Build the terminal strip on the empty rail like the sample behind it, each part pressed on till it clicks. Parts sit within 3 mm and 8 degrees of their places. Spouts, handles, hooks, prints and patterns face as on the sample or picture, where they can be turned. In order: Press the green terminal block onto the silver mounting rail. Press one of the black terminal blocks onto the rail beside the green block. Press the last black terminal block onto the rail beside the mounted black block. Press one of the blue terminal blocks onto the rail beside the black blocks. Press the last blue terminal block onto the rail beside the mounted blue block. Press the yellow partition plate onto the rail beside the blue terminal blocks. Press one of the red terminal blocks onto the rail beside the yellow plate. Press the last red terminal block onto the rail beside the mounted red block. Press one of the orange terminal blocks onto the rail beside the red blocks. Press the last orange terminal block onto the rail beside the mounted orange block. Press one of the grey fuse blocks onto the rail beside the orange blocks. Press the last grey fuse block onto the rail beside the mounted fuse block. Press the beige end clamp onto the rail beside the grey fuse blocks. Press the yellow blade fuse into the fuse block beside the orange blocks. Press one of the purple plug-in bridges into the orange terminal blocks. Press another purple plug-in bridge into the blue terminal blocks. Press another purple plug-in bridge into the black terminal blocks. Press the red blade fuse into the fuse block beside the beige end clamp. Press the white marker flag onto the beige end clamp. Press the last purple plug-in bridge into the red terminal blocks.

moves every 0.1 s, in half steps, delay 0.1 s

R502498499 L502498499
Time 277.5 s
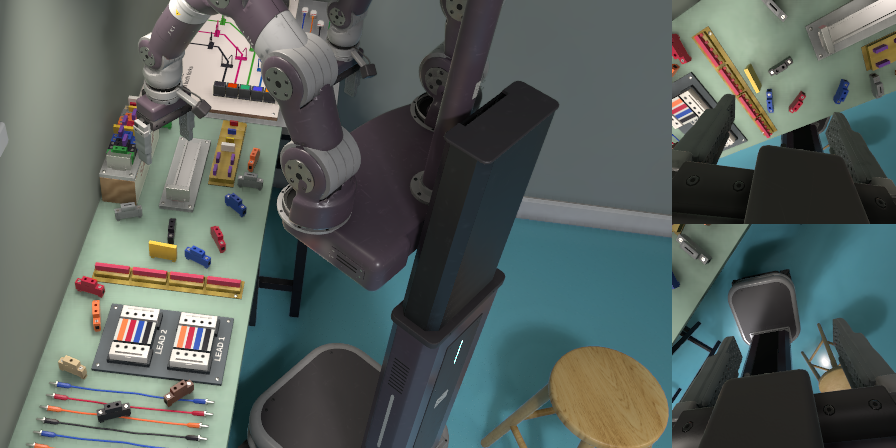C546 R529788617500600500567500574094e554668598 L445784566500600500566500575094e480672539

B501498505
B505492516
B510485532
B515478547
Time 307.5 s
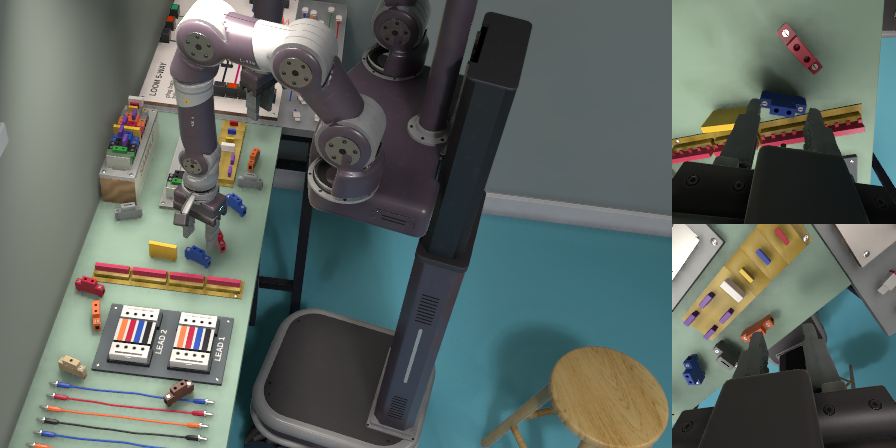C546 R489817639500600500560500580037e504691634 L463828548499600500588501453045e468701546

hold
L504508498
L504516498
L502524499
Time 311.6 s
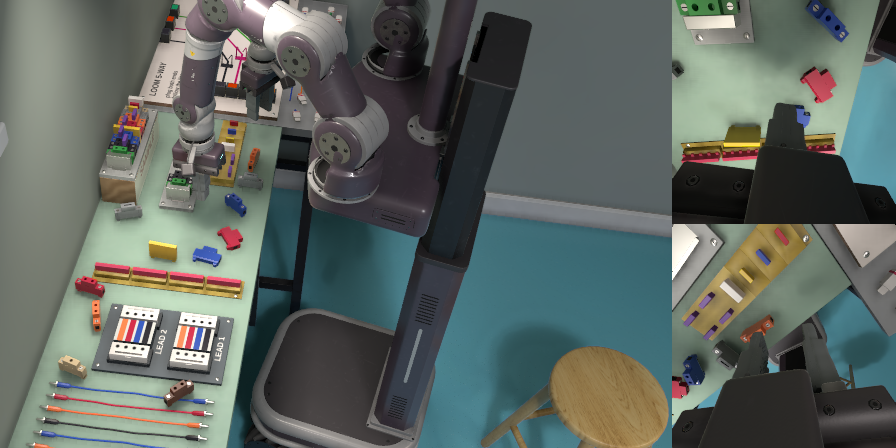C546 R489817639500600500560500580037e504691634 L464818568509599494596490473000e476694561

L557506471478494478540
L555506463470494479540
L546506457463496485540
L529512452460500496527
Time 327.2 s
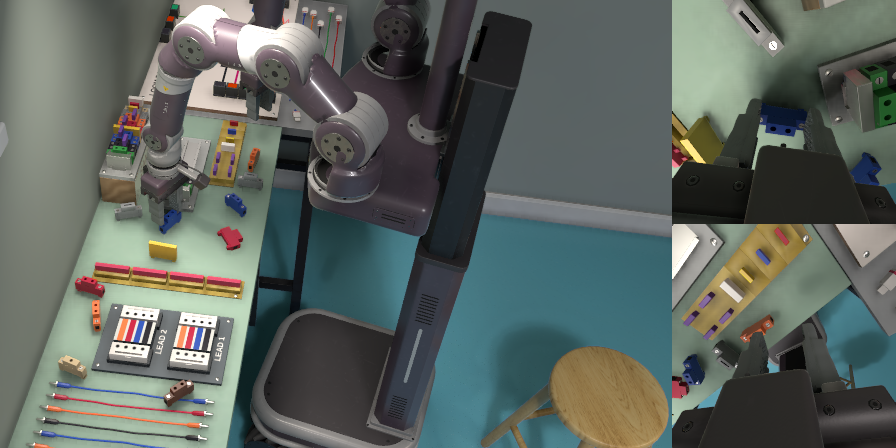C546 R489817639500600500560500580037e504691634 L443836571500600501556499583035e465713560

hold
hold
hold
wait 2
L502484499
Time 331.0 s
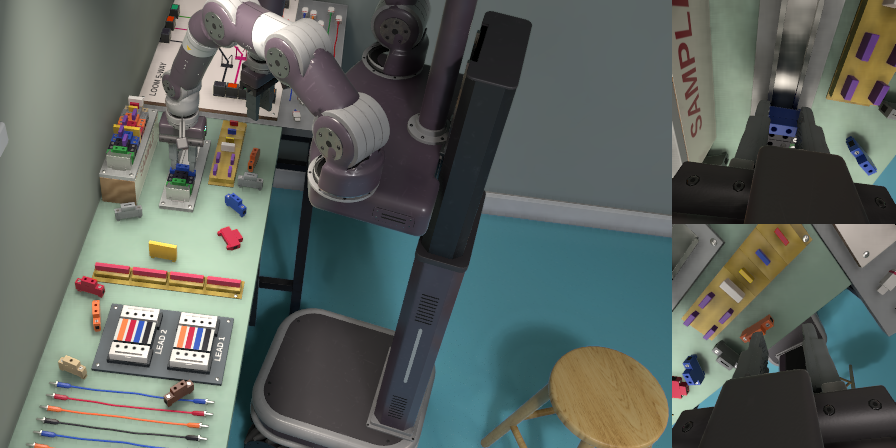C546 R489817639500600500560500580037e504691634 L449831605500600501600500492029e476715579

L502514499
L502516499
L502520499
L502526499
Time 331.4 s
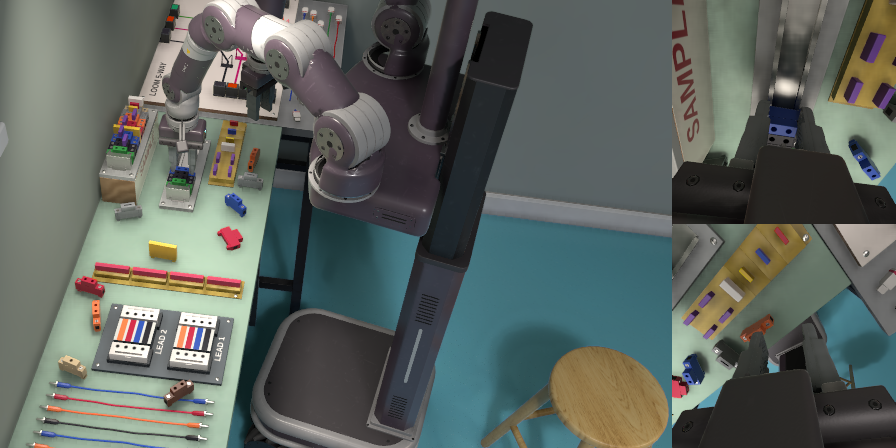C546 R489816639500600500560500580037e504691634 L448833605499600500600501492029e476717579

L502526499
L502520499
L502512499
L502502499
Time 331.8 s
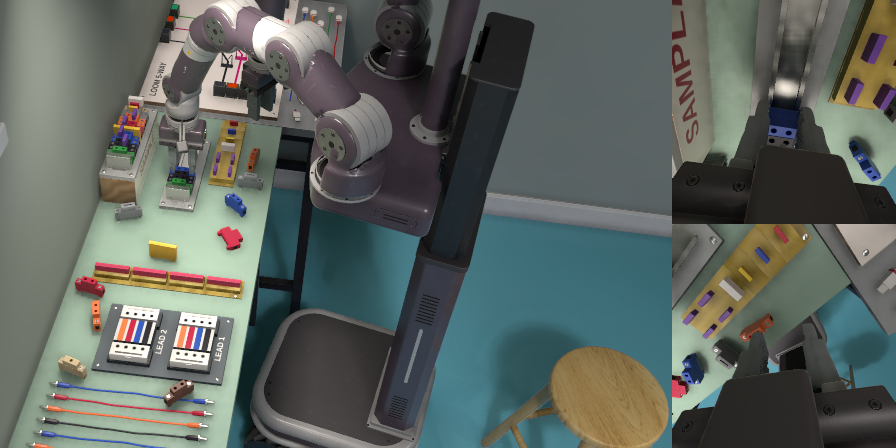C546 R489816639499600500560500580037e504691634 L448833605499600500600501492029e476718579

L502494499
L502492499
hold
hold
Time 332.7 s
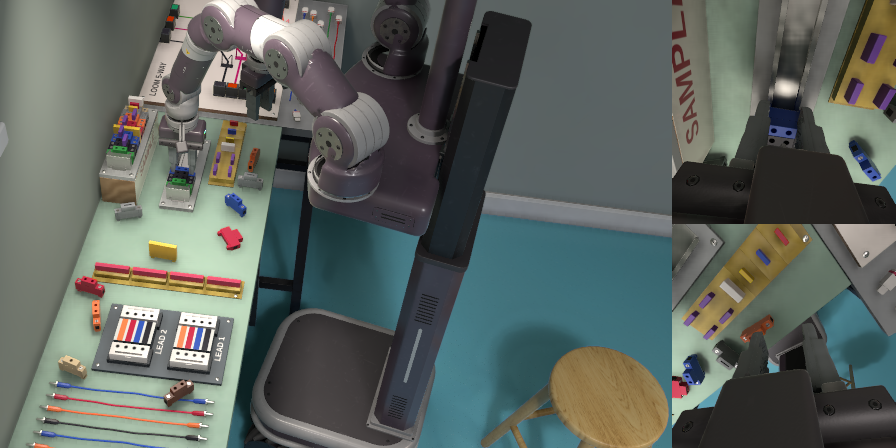C546 R489816639500600500560500580037e504691634 L448833605500600501600500492029e476717579

L502498499500500500510
L504498498500500500508
hold
L501498497
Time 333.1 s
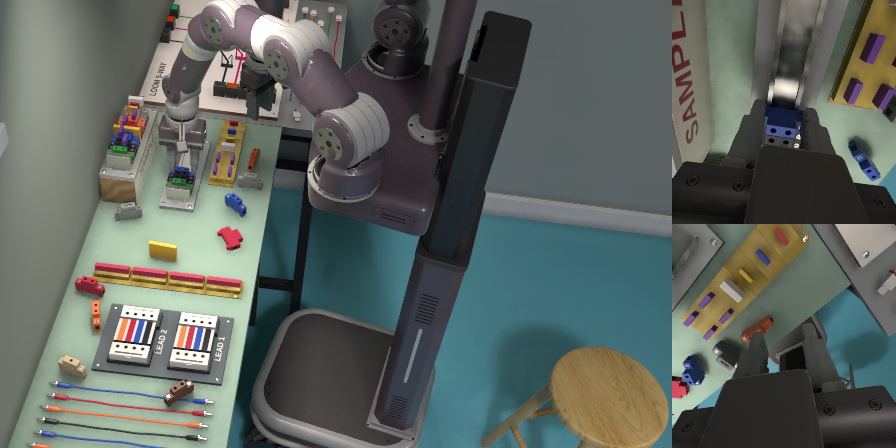C546 R489817639500600500560500580037e504691634 L449833605500600501600500492037e476717579

hold
L501482497
L505462497500502500500
L530458485500518500500
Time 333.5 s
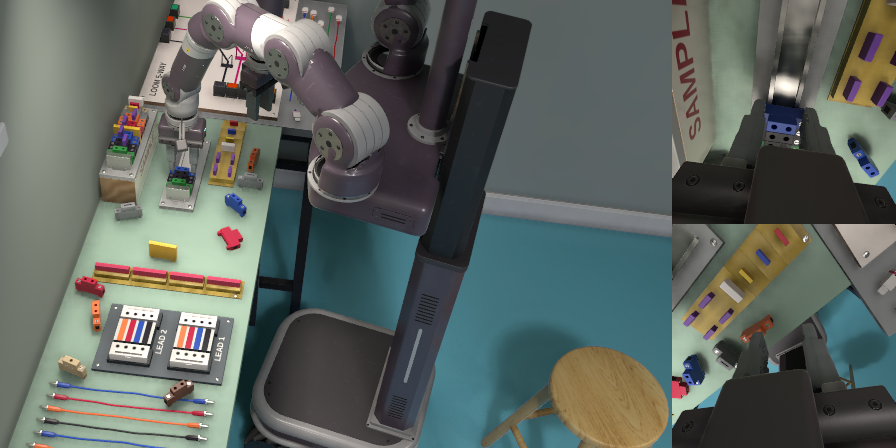C546 R488817639500600500560500580037e504691634 L448831605500600501600500492037e476716579

L562468467500538500500
L584482453500550500500
L597494447500556500508
L597504447500556500500
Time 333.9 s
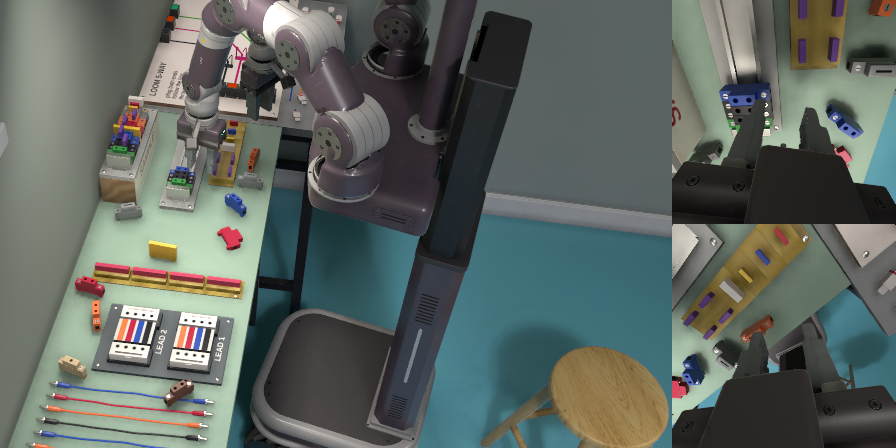C546 R489817639500600500560500580037e504691634 L462825598499600501594501465037e481705577

L591510450499552498500
L572512461499542498500
L551510472500528500500
L528506484500516500500
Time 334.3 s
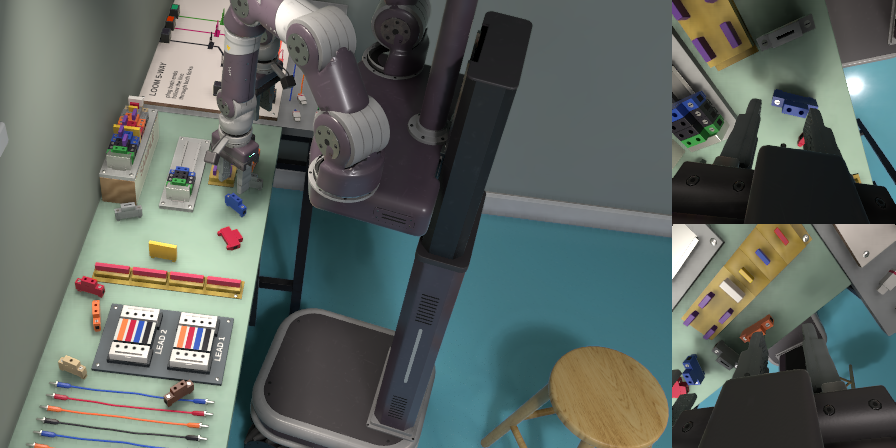C546 R489817639500600500560500580037e504691634 L479828589499600501576501435045e487702578

hold
hold
hold
hold
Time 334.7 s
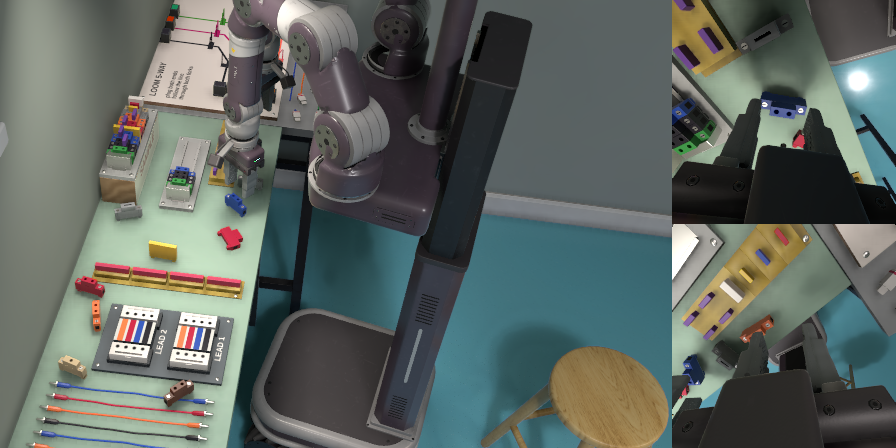C546 R489817639500600500560500580037e504691634 L481828588500600501573501432045e489702578

hold
L502508499
Re498500501 L502516499e502518499
Re496500502 L502522499e502524499
L502524499
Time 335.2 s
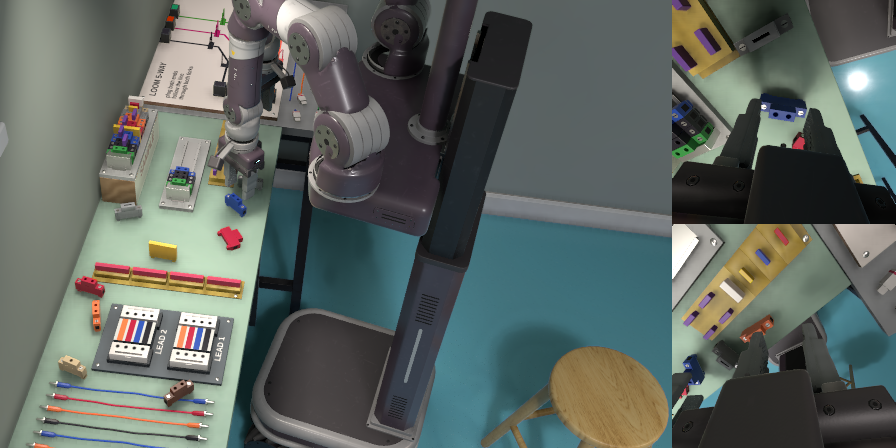C546 R489817639500600500560500580037e504691634 L481830588500600501573501432045e489704578

L503524496
L502518499
L502512499
L502506499500500500500
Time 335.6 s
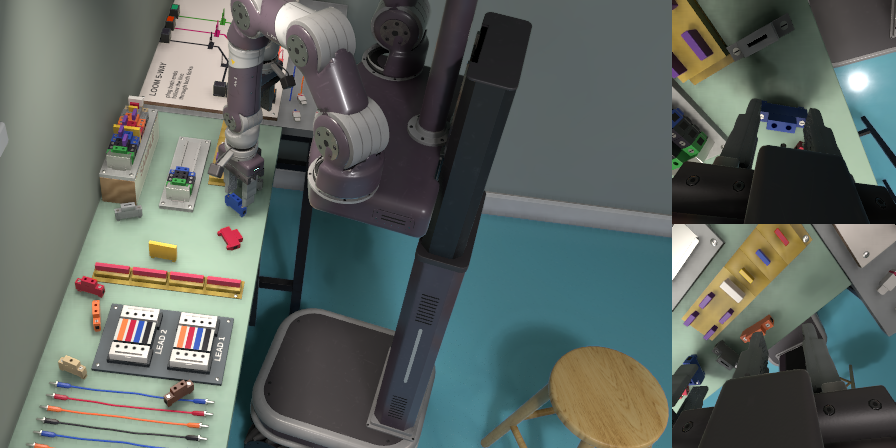C546 R489817639500600500560500580037e504691634 L481835588500600501573501432045e488709578

hold
Le504504491
Re498500501 L500498500500500500460e507502492
L499498498500500500460e504502496
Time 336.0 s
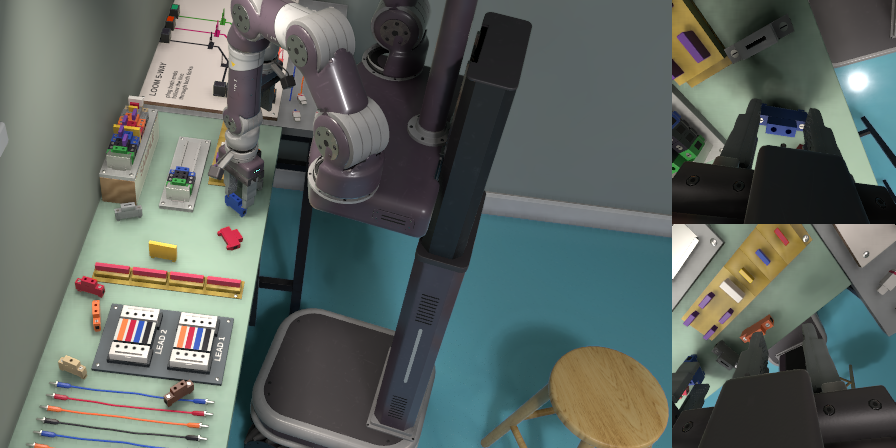C546 R489817639500600500560500580037e504691634 L481836588500600501573501432045e489710578

L501498497500500500462e501500502
hold
hold
hold
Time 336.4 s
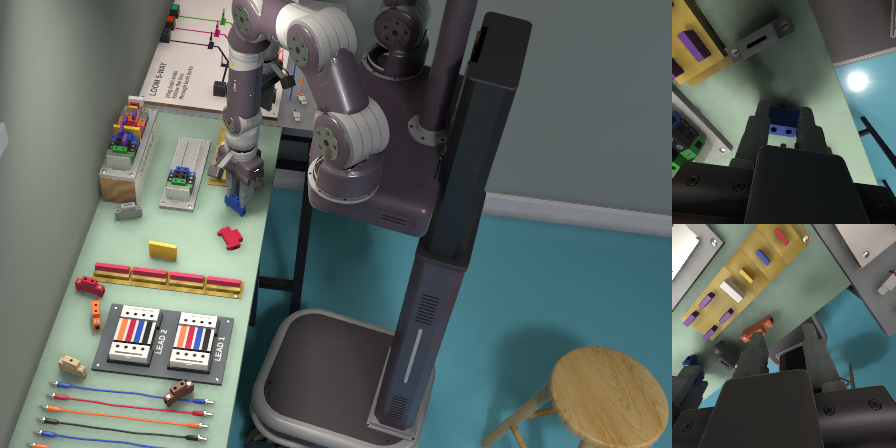C546 R489817639500600500560500580037e503691634 L481836588500600501573500432029e489710578

hold
L502482499
L500462500500498500500
L498442501500490500500
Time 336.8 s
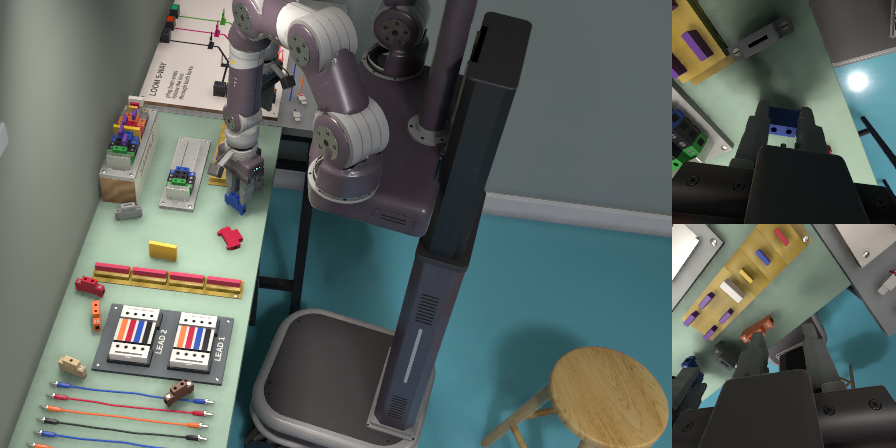C546 R489817639500600500560500580037e503691634 L481834588500600501573501432029e489709578

L489430505500478500500
L464426522500466500500
L437434539498456501500
L415460554498450501500
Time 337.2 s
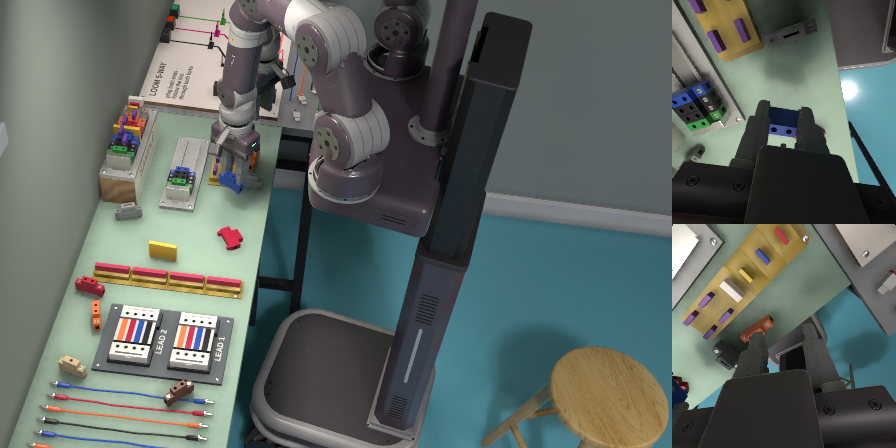C546 R489817639500600500560500580037e503691634 L476820591500600501585501447029e491697574

L405488561500450500500
L407506560500454500500
L418510555501460502500
L440512541502468504500
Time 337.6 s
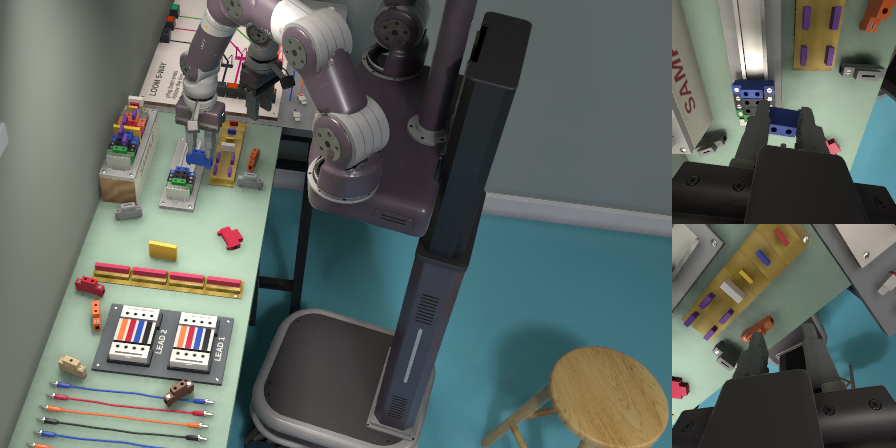C546 R488817639500600500560500580037e503691634 L456817604501600500598499479029e484701576

L460510527504478503500
L481506512503490501500
L495500503
hold
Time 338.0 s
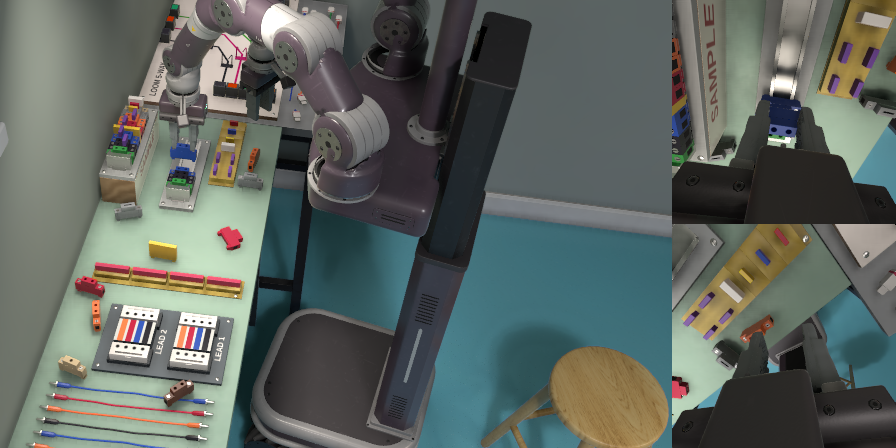C546 R489817639500600500560500580037e503691634 L449819609500600501600500492029e480707578

hold
L502508499
L503516501
L503524501
L500530500
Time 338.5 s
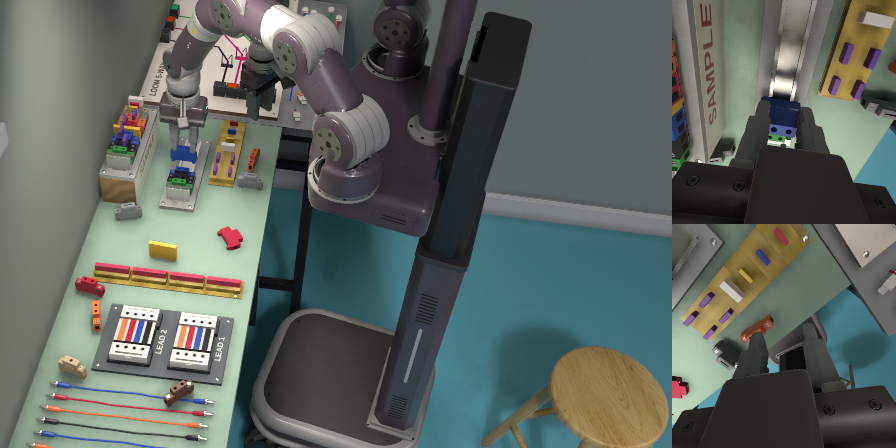C546 R489817639500600500560500580037e503691634 L449821609500600501600500492029e480709578

L501534497
L502532495
L502526495
L502522495
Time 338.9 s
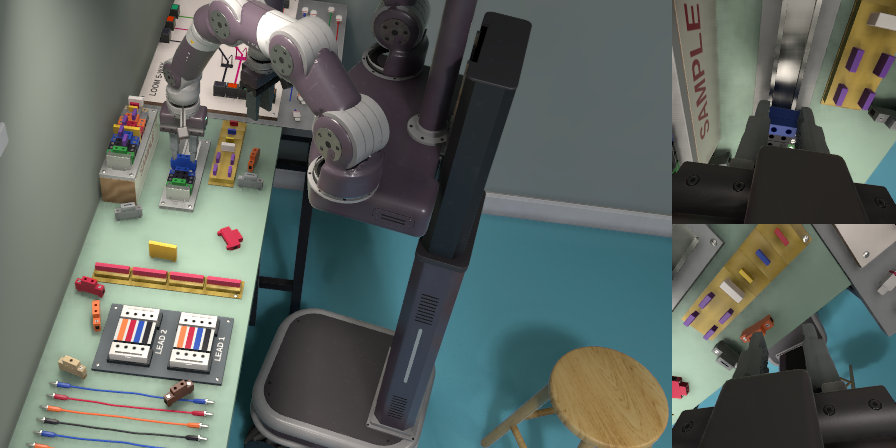C546 R489817639500600500560500580037e503691634 L449828609500600501600500492029e479715579

L501516497
L501514497
L501512497
L502512499
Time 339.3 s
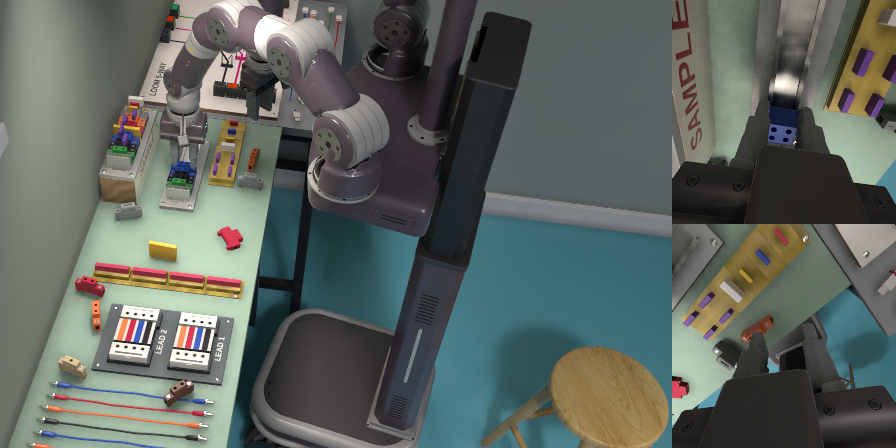C546 R489817639500600500560500580037e503691634 L449832609500600501600500492029e478718580

L502516499
L502522499
L502528499
L502528499
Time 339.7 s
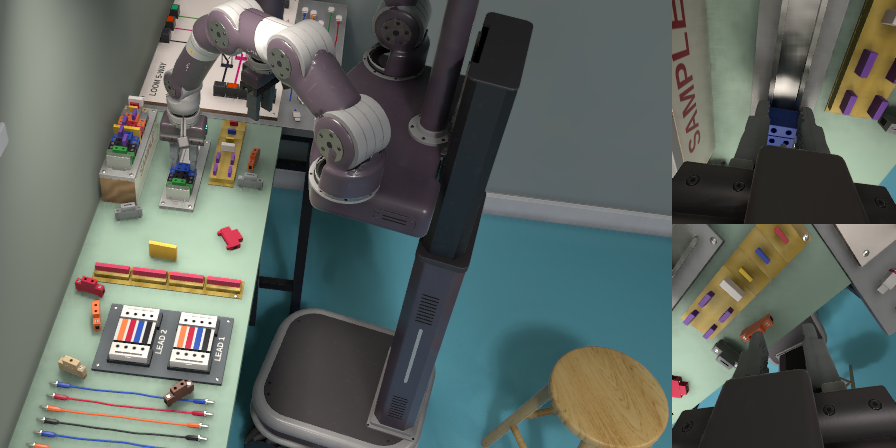C546 R489816639500600500560500580037e503691634 L449833609500600501600500492030e478720580

L502522499
L502514499
L502504499
L502494499
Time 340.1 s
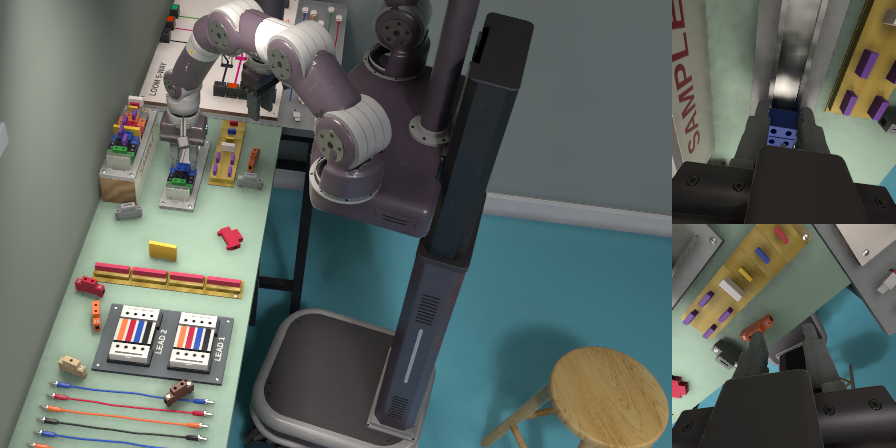C546 R489817639500600500560500580037e503691634 L449833609500600500600500492029e478720580

L502492499
hold
hold
L502492499
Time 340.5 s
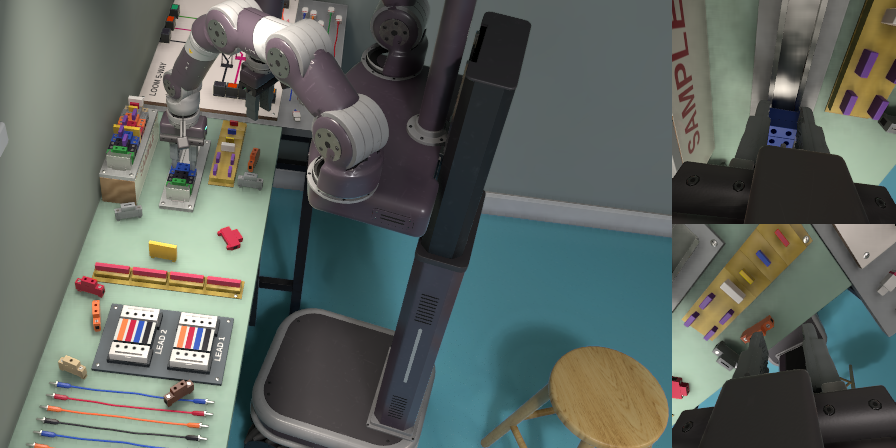C546 R488817639500600500560500580037e504691634 L449833609500600501600500492029e478719580

L502498499
hold
hold
hold
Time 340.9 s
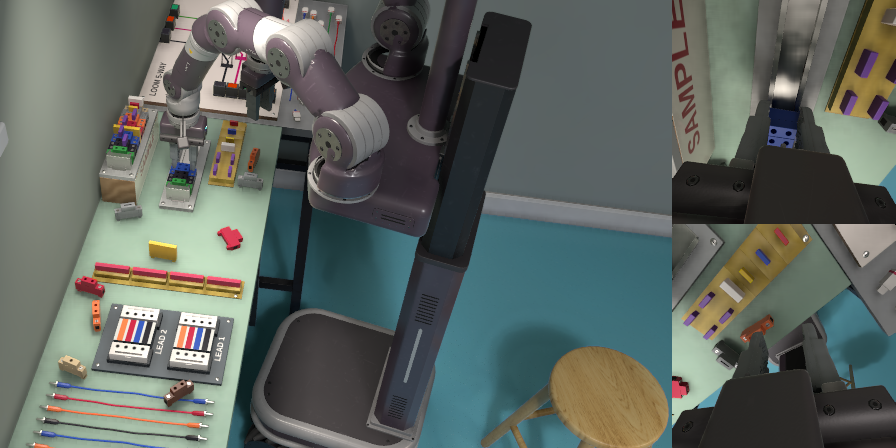C546 R489817639500600500560500580037e504691634 L449833609500600501600500492029e478719580

L504498498500500500510
L504498498500500500508
hold
L501498497
hold
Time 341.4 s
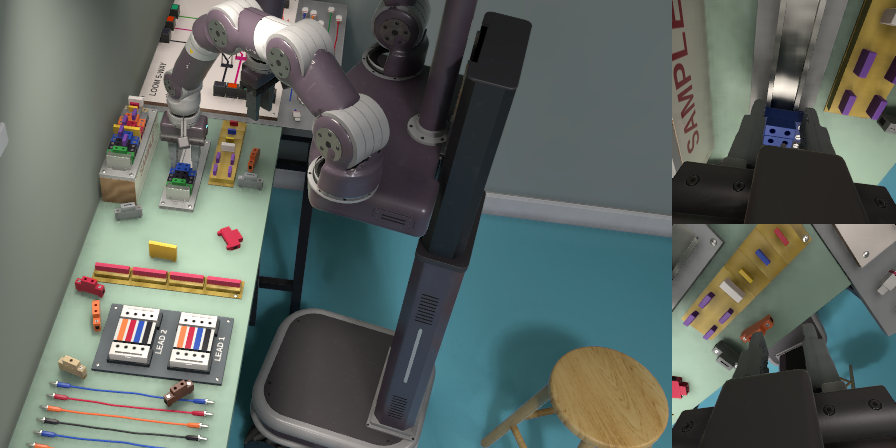C546 R489817639500600500560500580037e503691634 L449833609500600501600500492037e478719580

L501484497
L501466493
L499460467
L497464432500502500500
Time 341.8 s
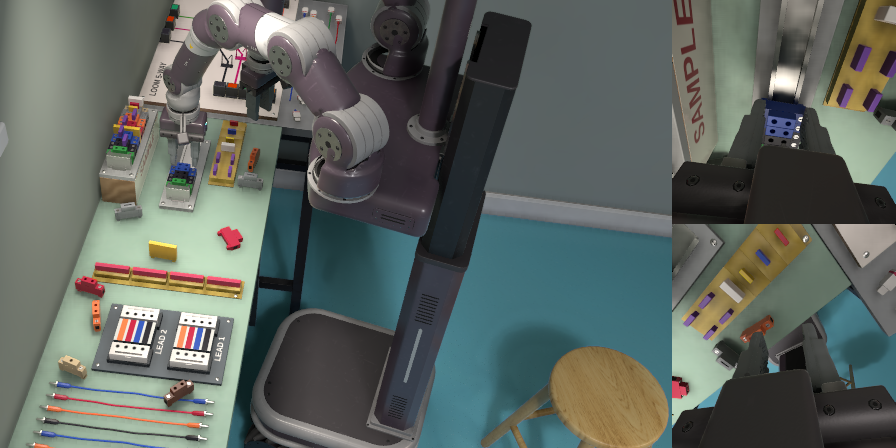C546 R489817639500600500560500580037e503691634 L449829608500600501600500492037e478716579

L495476404500504500500
L495488386500506500536
L495496382
L494500380498504501500
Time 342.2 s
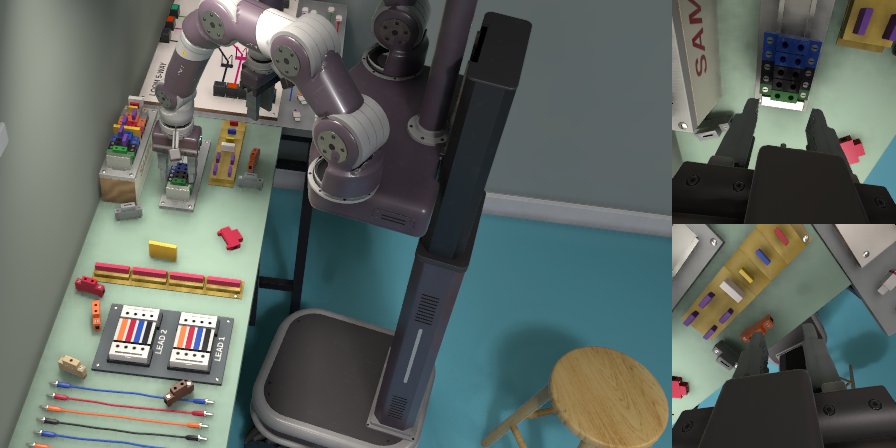C546 R489817639500600500560500580037e503691634 L447825584499600502599501489073e474706565

L495502379497504499500
L496504381497504499500
L495506388498504501500
L495510397498504501500
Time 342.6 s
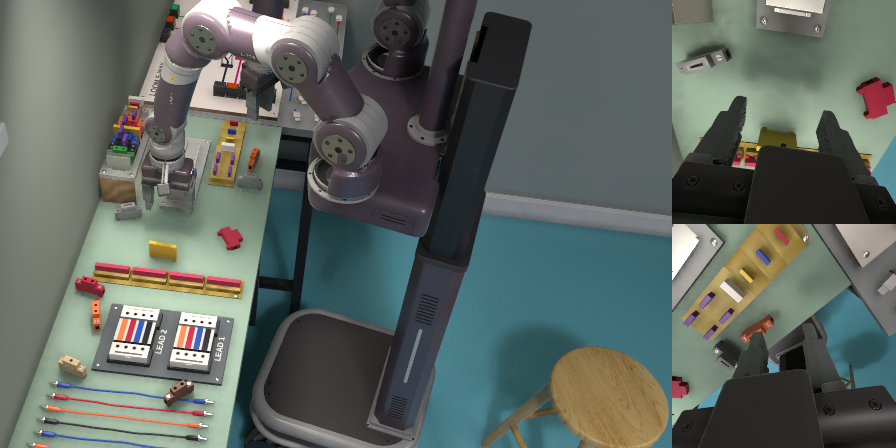C546 R489817639500600500560500580037e503691634 L446826562500600501599500487073e470703554

L496510421498504501500
L499510445
L500506469
hold
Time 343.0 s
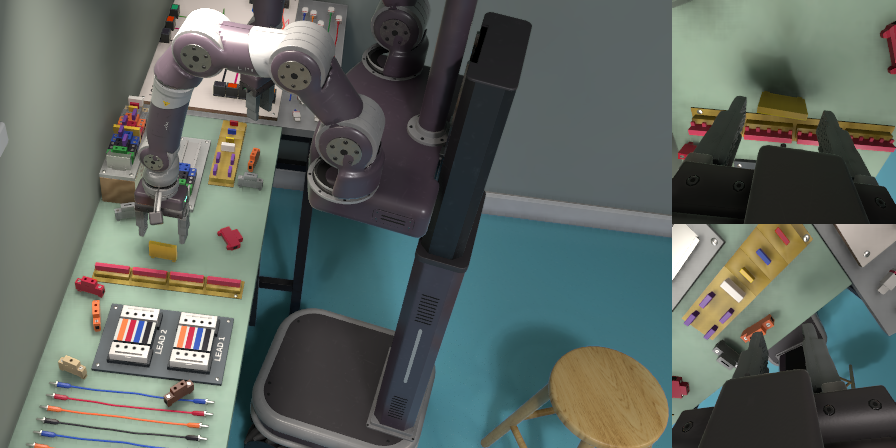C546 R488817639500600500560500580037e503691634 L445828547499600501599501485073e467704543

hold
hold
hold
hold
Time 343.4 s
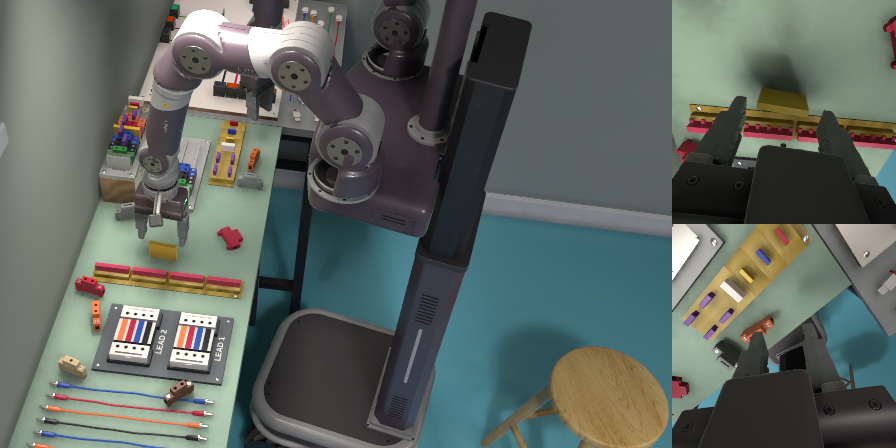C546 R489817639500600500560500580037e503691634 L444828547499600500599501485073e467704542

L501498502
hold
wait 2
L502506499
L502514499
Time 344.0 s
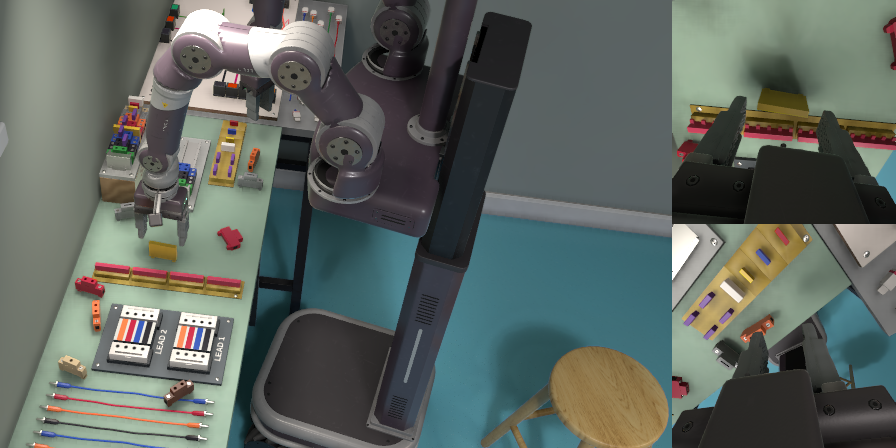C546 R489817639500600500560500580037e503691634 L444828547499600500599501485073e467704542

L502522499
L502524499
L502522499
L500516500
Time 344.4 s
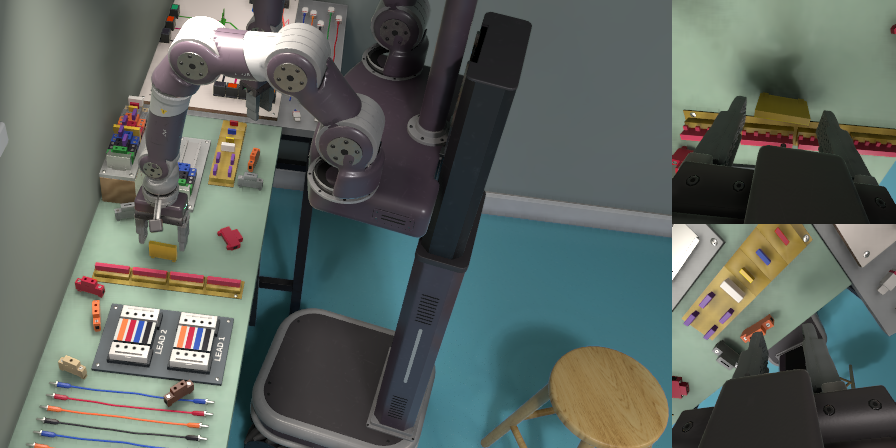C546 R488817639500600500560500580037e503691634 L444832547499600500599501485073e466708542

L502510499
L502506499
hold
hold
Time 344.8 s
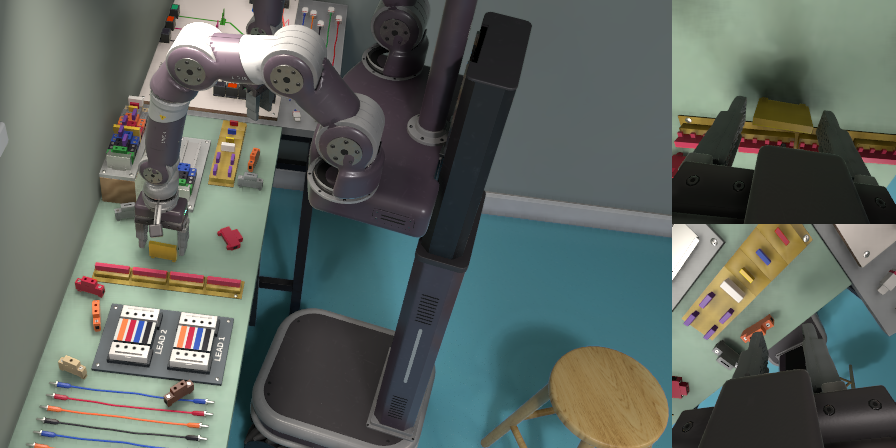C546 R489817639500600500560500580037e503691634 L444835547499600500599501485073e465711542

L502498499500502500460
L502498499500502500460
L503498501500500500460
L501498502500500500490
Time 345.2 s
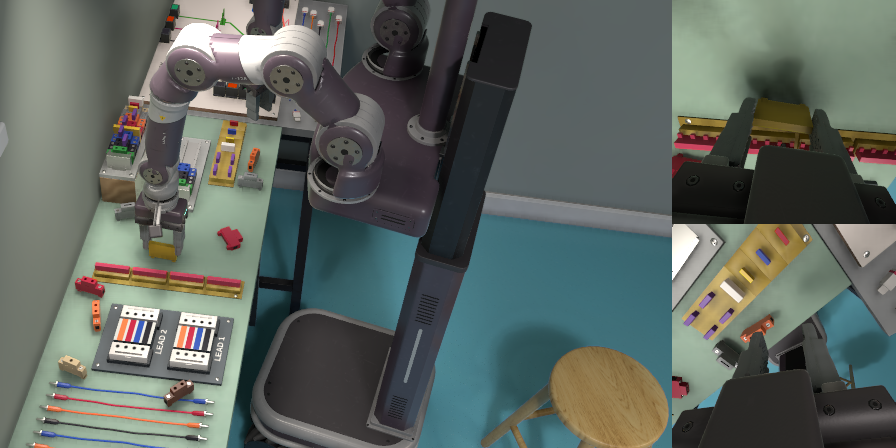C546 R489817639500600500560500580037e503691634 L444835547499600500599501484056e465711542

L502498499500500500490
L502498499500500500490
hold
hold
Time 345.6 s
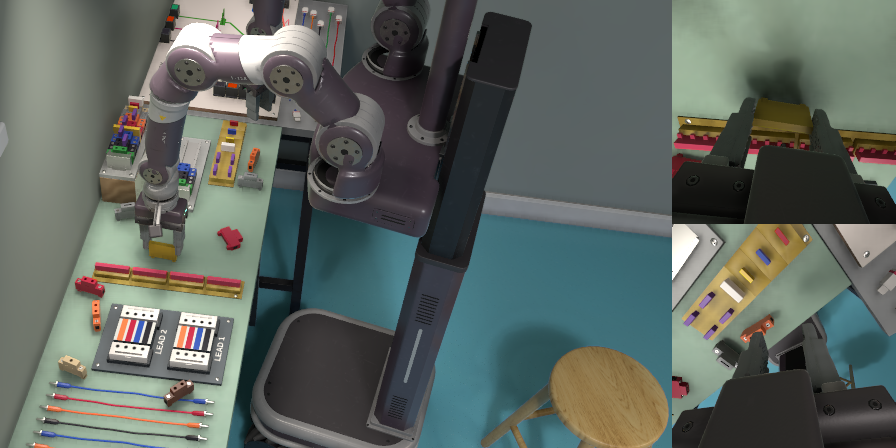C546 R489817639500600500560500580037e503691634 L444835547500600500599500484056e465711542

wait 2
L502482499
L502462499
L502444504500498500500
L503432514
